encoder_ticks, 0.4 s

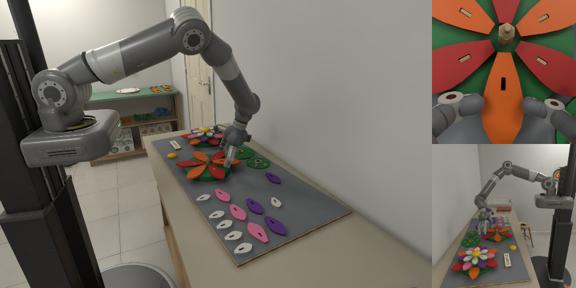R joints 5 64 31 85 -37 61 -64, 570 207 55, -29 14 -95, 25 97 6, 44, tips 0 -36 159, 30 104 172, 0 32 160, -30 104 171. Torso joints 859. Base. Camera 362 -762 563, 15 91 -39, 98 -18 -3
2105,2776,2399,3017,1632,2744,1314,44,0,-36,159,30,104,172,0,32,160,-30,104,171,859,0,0,2048

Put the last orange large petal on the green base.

2102,2781,2398,3014,1632,2740,1317,29,0,-33,158,30,104,171,0,28,158,-30,104,171,859,0,0,2048
